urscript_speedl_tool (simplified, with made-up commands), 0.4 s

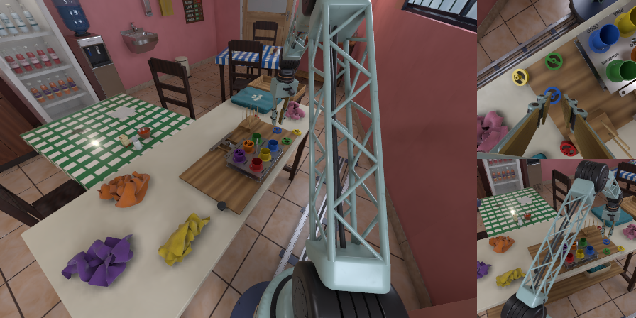R 234 604 944, -1 100 -2, -96 -2 -27, 30. Base. Head -22 44. Camera 700, 0 70 71, 100 0 0

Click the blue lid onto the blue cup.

speedl(in_tool([-0.010, -0.024, 0.040, 0.00, 0.00, 0.00]), a=5)
rq_move(211)
set_base([0.000, 0.000, 0.000])
set_head([0.00, 0.00])
